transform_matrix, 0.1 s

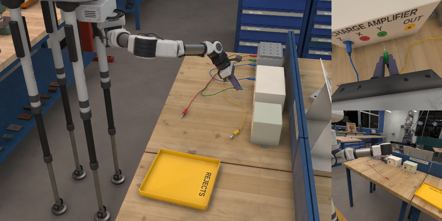R 857 -30 59, 57 -2 -82, -3 -100 0, 12. Base. Camera 845 -1646 971, -17 82 -55, 98 20 -1
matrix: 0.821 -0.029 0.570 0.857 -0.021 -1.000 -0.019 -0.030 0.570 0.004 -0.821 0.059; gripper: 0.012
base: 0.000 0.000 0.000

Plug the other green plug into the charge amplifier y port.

matrix: 0.821 -0.030 0.570 0.862 -0.023 -1.000 -0.020 -0.031 0.570 0.004 -0.821 0.059; gripper: 0.000
